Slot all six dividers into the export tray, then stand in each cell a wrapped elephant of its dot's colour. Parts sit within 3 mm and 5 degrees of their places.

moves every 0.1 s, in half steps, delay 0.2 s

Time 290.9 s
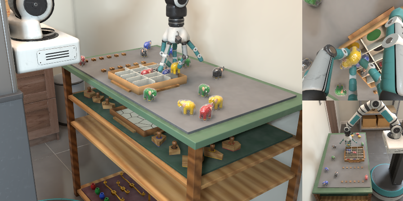C523 R525608607500600500437500578031t500477647i603467638m514519647r486520647l397466637e463472572

hold
hold
hold
hold
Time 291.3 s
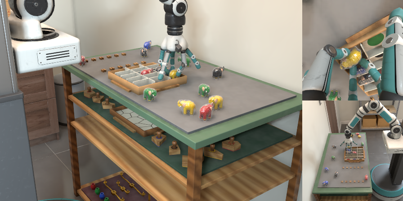C523 R525614607500600500435500576031t500477647i603467638m515518647r487520647l397466637e466475574

hold
Rm498498499r500497499
hold
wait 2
Rt500503499i504499497m499498499r500498499
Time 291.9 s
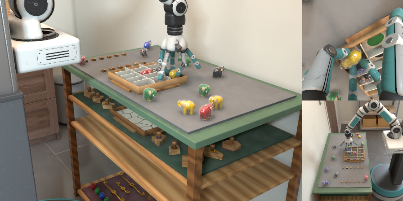C523 R525614607500600500435500576031t500477647i603467638m514519647r486520647l397466637e466475574

Rt500501500i501499499m500499500r500499500
Rt500499500i499500500m501500500r500501500
Ri499500501m501501500
Rt500499500r499501500
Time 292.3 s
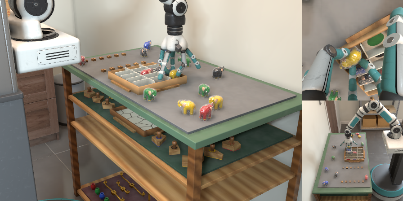C523 R525614607500600500435500576031t500477647i604466637m514519647r486520647l397466637e466475574

Rt500499500m501501500r499501500
Ri505498496l497499498
R502496499
R502494499i505499497
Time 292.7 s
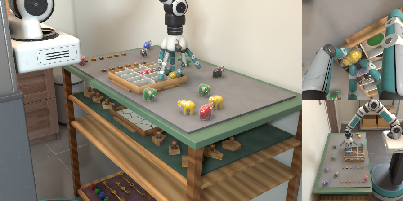C523 R525614607500600500435500576034t500476647i601467639m515520647r485521647l397466637e466475574

R499484498i506498495r500499500l496499497
R499474498i506498495l495499496
R499478498i507498494l495499496
Rl497499497
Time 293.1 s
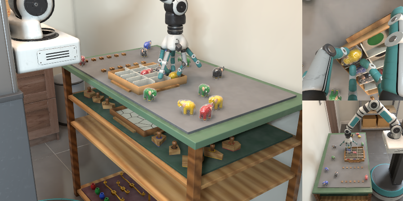C523 R525614607500600500435500576035t500475647i604466637m515520647r485521647l394465635e465474574

Ri503499497
Rl498499498
R503496500t500499500m500501500r500501500l497499497
R524486509500502500500t500496500i502499498m502503500r498503500
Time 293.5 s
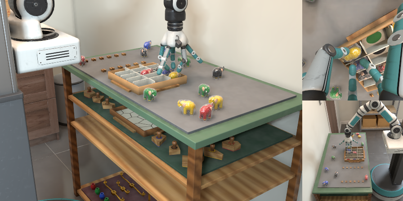C523 R525610607500600500435500576034t500475647i611464631m515520647r485521647l389464631e464473573

R550478517500504500500i503499497
R579484529500508500500
R598494539500510500500
R605498541500510500500
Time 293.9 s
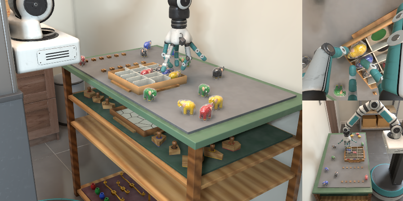C523 R530608610500600500436500577039t500472647i611464631m516522647r484522647l388464630e466475574

R605498541500510497500
R597498537500510497500
R590498536502510499500
R577506531502508499500
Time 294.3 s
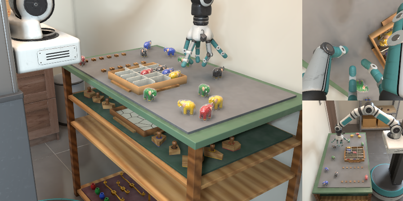C523 R550607617499600500442500581042t500471647i612464630m517523647r483523647l389464630e477490579

R557520522502506499500
R533518513
R514506504
R502498499
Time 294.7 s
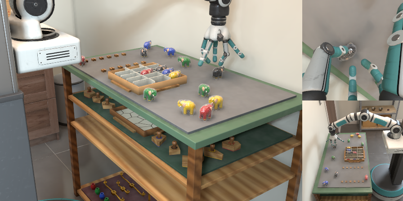C523 R568609625499600500447500585042t500471647i611464630m517523647r483523647l389464630e486509582

hold
hold
R499510498500502500500
R497528497500504500500
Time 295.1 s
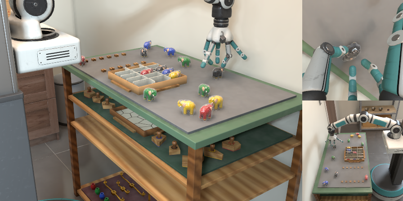C523 R571611626500600500448500585042t500471647i611464630m517523647r483523647l389464630e487511582

R497534497500504500500
R497524497
R497514497
hold
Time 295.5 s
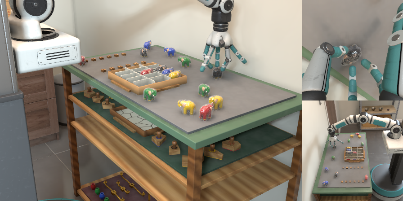C523 R571616626500600500450500586042t500471647i611464630m517523647r483523647l389464630e487514583

hold
Rt500501500i501500499m499499500r500499500l499500499
Rt500505500m497496500r503496500
Rt500506500m496495500r505494500
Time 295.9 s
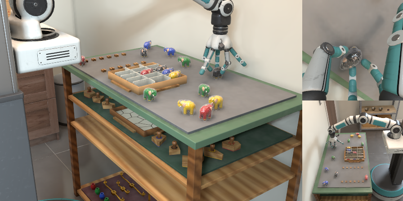C523 R571618626500600500450500586042t500471647i611464630m517523647r483523647l389464631e488515583

Rt500506500i502499498m496495500r503495500l498499498
Rt500506499m496495499r504495499
Rt500503499m499498499r502498499
Rt500504498i499500500m498497498r502497498l501500500
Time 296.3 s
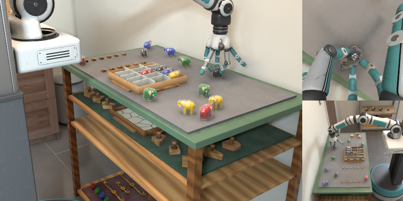C523 R571618626500600500450500586031t500476647i611464631m514519647r486520648l389464631e488515583

Ri498501502l502501502
Ri498501502l502501502
Ri499500501m499498499l501500500
hold
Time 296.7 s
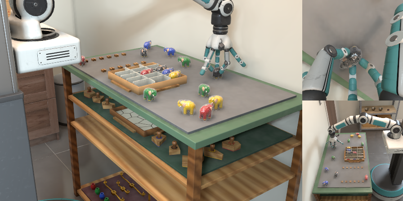C523 R571618626500600500450500586030t500477647i608465633m513519647r486519647l392465633e488515583

R499494498
R499490498l503501503
R499478498
R499464498
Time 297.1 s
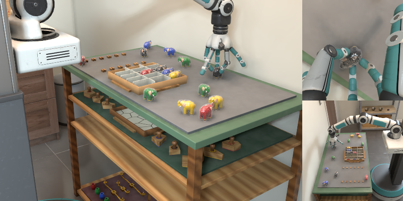C523 R571618626500600500450500586030t500477647i608464633m513519647r486519647l393465633e487515583

R499454498l499500499
R499450498
R499454498
R499464498
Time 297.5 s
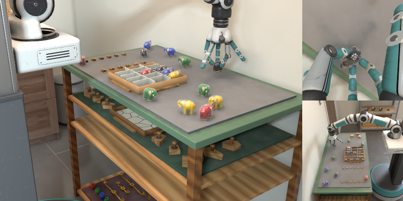C523 R571610626500600500450500586030t500477647i608464634m513519647r486519647l395466636e486511582

R497478497
hold
R499496498
hold
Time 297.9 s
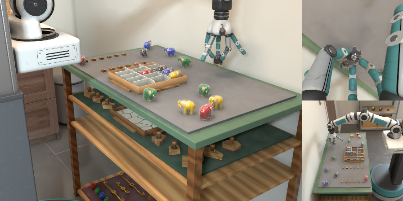C523 R571604626500600500450500586030t500477647i608464634m513519647r486519647l396466637e485507582

hold
R478498493
R444498482502496499500
R417494475500492497500
R401494470500492500500
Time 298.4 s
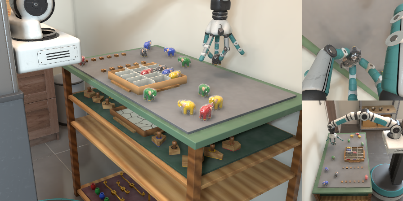C523 R568604625500600500449500586030t500477647i608464634m513519647r486519647l396466637e484505582

R394498468498492501500
R390500466498492501500
R385498466498492501500
R383496464500490503500
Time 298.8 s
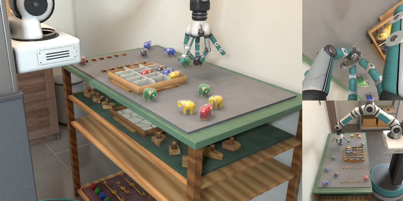C523 R546603619501600500444500583030t500477647i608464634m513519647r486519647l396466637e473485578

R382496463500490503500
R382498463500492500500
R390506466500492500500
R408524471500492503500
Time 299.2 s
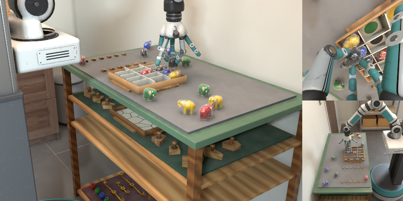C523 R524603612501600500439500579030t500477647i608464634m513519647r486519647l396466637e460470573

R435542480
R470552490498498501500
R492546494
R499524496
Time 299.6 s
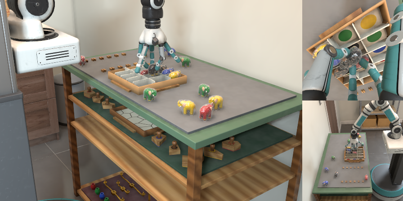C523 R503609606500600500435500576030t500477647i608464634m513519647r486519647l396466637e452465571

R500504497
hold
hold
Rt500502498r500498499l498499498
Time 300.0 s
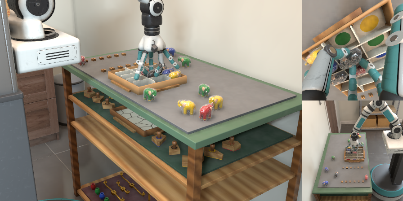C523 R503614606500600500435500576030t500477647i608464634m513519647r486519647l396466637e455467574

Rt500501500m500499500r500499500l499500500
Rt500499500m500501500r500501500
Rm501501500r500501500l499500499
Rt500499500m501501500r499501500
Rt500498500i501500500m501502500r499502500
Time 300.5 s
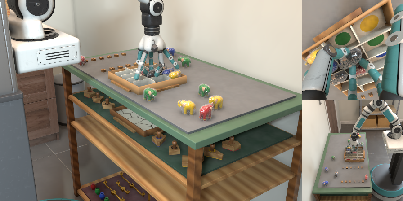C523 R503614606500600500435500576032t500476647i608464634m514519647r486519647l396466637e455467574

Ri502500498r499501500l497499498
Ri503499497m501501500l494498495
R499498498t500500499i504499496l494498495
Rt500501499i504499497l496498496
R499492498l496499496
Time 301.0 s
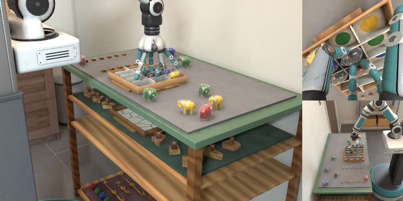C523 R503614606500600500435500576036t500474647i607465634m515521647r485521647l392465633e455467574

R500480497i504499496l497499497
R500474497i503499497l496499496
R499484498l496499496
R499494498
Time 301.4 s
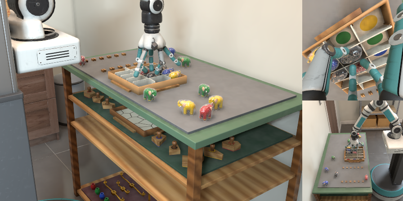C523 R503612606500600500435500576035t500474646i611464631m515521647r485521647l390464632e454466573

hold
hold
R513486518500506500500t500497500m501502499r498502499
R527478543500516500500m502502499
R542482567500524500500m502502500r498502500
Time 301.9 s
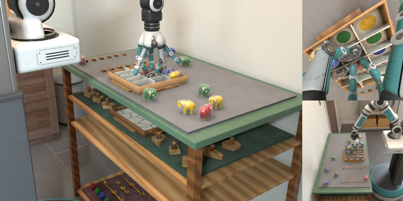C523 R503610606500600500435500576035t500474646i613464629m515521647r485521647l390465632e453465572

R553494584502528499500
R558498590503530500500
R558498590501532502500
R558498590500532500500
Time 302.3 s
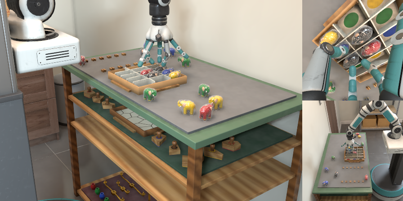C523 R512607620500600499448501585041t500471646i613464629m517523647r483523646l390465632e456470578

R556498592502530499500
R557498589502530499500
R557498589502532499500
R557498586502530499500
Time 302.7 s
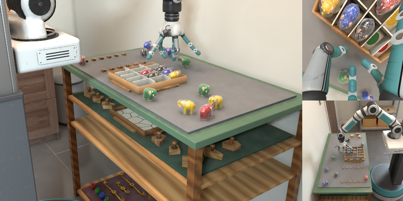C523 R523607638500600499467501594041t500471646i613464629m517523647r483523647l390465632e464482589

R553498581502528499500
R541508565502522499500
R528520544503516497500
R516518521
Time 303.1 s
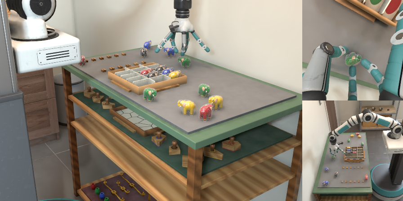C523 R537608660499600499493501600041t500471646i613464629m517523647r483523647l390465632e470500598

R505504506502502499500
hold
hold
R502516496
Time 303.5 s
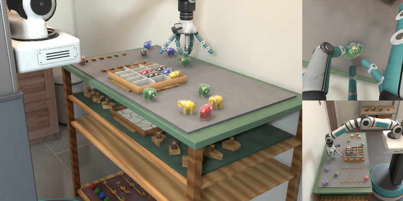C523 R541611666500600499500501600041t500471646i613464629m517523647r483523647l390465632e472509602

R503534495500498500500
R502534496
R500522497503498500500
R499508496
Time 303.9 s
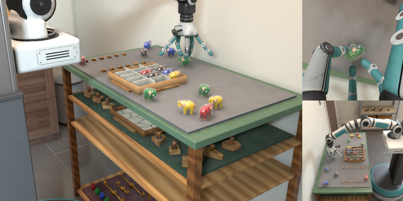C523 R541615666500600499500501600041t500471646i613464629m517523647r483523647l390465632e473512602

R499502496500500500500
hold
hold
Rt500501500m499498500r501499500l497499497
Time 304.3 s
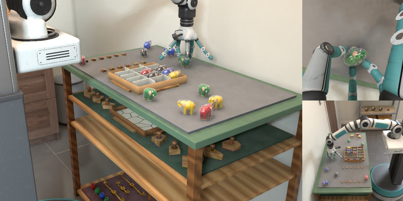C523 R542618666500600500499500600041t500471646i613464629m517523647r483523647l390465632e473513602

Rt500505500m496496500r503496500
Rt500508500m495493500r505493500
Rt500505500m496496500r503496500
Rt500501500r503496500
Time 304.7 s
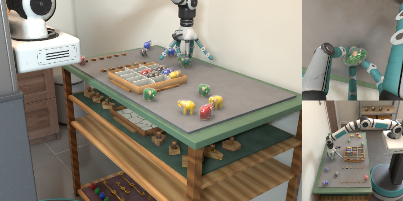C523 R542618666500600500499500600036t500474647i613464629m515521647r485521647l390465632e473513602

Rt500503498i499500501m498497498r502498498l498499498
Rt500504498i496501503m498496498l500500499
Ri495502504m499497498l501500501
Ri495502504l501500501
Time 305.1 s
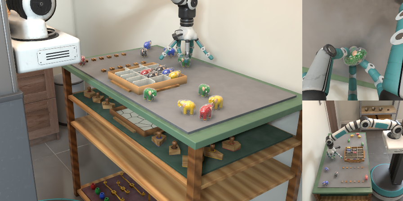C523 R542618666500600500499500600030t500476647i612464630m513519647r487518647l390464632e473513602

Ri496501503r500498500
R497496497
R497492497i497501503l501500500
R500486497
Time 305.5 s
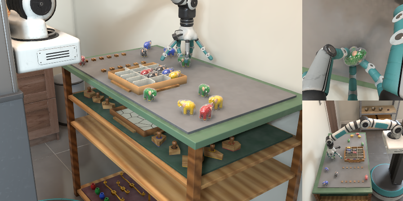C523 R542618666500600500499500600030t500476647i607465634m514519647r487519646l392465633e473513602

R500472497
R500458497l503501503
R499450498
R497450497
